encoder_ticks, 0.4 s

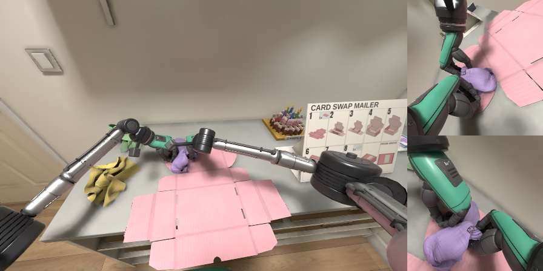R joints 69 29 -79 99 30 -66 69, 552 3 26, 6 11 -99, 99 13 7, 1, tips 14 33 125, 21 49 125, 4 48 126, -12 48 121, -28 90 109. L joints 52 32 -44 84 77 -73 -48, 538 92 16, 1 -1 -100, -19 98 -1, 0, tips 15 -43 123, 21 -52 124, 5 -54 124, -13 -51 122, -27 -53 109. Torso joints 230. Base. Head -6 33. Camera 148 -10 489, 75 -8 -66, -10 -99 1
2836,2381,1148,3171,2386,1296,2836,1,14,33,125,21,49,125,4,48,126,-12,48,121,-28,90,109,2639,2410,1544,3000,2927,1217,1498,0,15,-43,123,21,-52,124,5,-54,124,-13,-51,122,-27,-53,109,230,0,0,2048,1982,2425

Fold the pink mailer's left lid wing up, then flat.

2855,2383,1148,3179,2405,1284,2835,0,19,68,109,19,32,117,5,38,120,-12,48,121,-28,89,109,2633,2408,1538,2987,2921,1222,1487,2,15,-39,124,21,-54,125,4,-56,125,-13,-51,122,-27,-53,109,229,0,0,2048,1983,2425
